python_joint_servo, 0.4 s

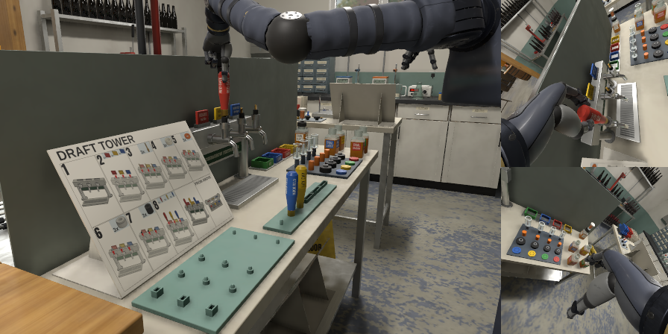R joints 111 94 -89 129 -99 78 -144, 420 -379 1226, 0 0 -100, 100 0 0, 96, tips 15 -12 123, 21 106 124, 4 106 125, -13 107 122, -28 104 102. L joints 73 59 -51 77 88 -77 -19, 616 387 1198, 0 0 -100, -84 54 0, 25, tips 16 -27 124, 24 -66 125, 7 -66 126, -10 -41 57, -22 -41 51. Torso joints 822. Base. Camera -282 1060 1233, 73 -63 -26, -65 -76 0
right.servo_j([1.939, 1.635, -1.558, 2.246, -1.724, 1.354, -2.515])
right.gripper.move(0.096)
right.move_thumb(0.015, -0.012, 0.123)
right.move_index(0.021, 0.106, 0.124)
right.move_middle(0.004, 0.106, 0.125)
right.move_ring(-0.013, 0.107, 0.122)
right.move_little(-0.028, 0.104, 0.102)
left.servo_j([1.281, 1.030, -0.887, 1.348, 1.533, -1.342, -0.336])
left.gripper.move(0.025)
left.move_thumb(0.016, -0.027, 0.124)
left.move_index(0.024, -0.066, 0.125)
left.move_middle(0.007, -0.066, 0.126)
left.move_ring(-0.010, -0.041, 0.057)
left.move_little(-0.022, -0.041, 0.051)
torso.move(0.822)
base.move(0.000, 0.000, 0.000)

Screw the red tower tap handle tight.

right.servo_j([1.939, 1.634, -1.557, 2.247, -1.724, 1.356, -2.512])
left.servo_j([1.442, 0.762, -0.883, 0.762, 1.716, -1.786, -1.304])
left.gripper.move(0.010)
left.move_thumb(0.016, -0.042, 0.120)
left.move_index(0.023, -0.059, 0.123)
left.move_middle(0.006, -0.057, 0.122)
left.move_ring(-0.010, -0.043, 0.056)
left.move_little(-0.021, -0.042, 0.051)
base.move(0.000, 0.000, 0.001)
